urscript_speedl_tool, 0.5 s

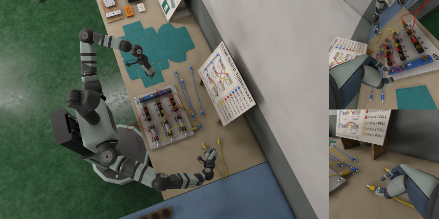R 203 1563 301, -35 70 63, 88 0 48, 13, tips 13 21 104, 12 57 105, 6 37 62, -8 34 55. L -153 1420 740, -1 100 0, -72 0 69, 13, tips 12 -22 104, 13 -57 106, 6 -37 62, -8 -34 55. Base. Camera 2408, -4 94 34, 100 4 0

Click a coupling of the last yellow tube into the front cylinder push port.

speedl(in_tool([-0.025, -0.002, 0.068, -0.02, -0.01, 0.01]), a=5) # right
rq_move(214) # right
set_thumb([0.000, 0.000, 0.000]) # right
set_index([0.000, 0.000, 0.000]) # right
set_middle([0.000, 0.000, 0.000]) # right
set_ring([0.000, 0.000, 0.000]) # right
speedl(in_tool([0.000, 0.001, 0.000, 0.00, 0.00, 0.00]), a=5) # left
rq_move(215) # left
set_thumb([0.000, 0.000, 0.000]) # left
set_index([0.000, 0.000, 0.000]) # left
set_middle([0.000, 0.000, 0.000]) # left
set_ring([0.000, 0.000, 0.000]) # left
set_base([0.000, 0.000, 0.000])
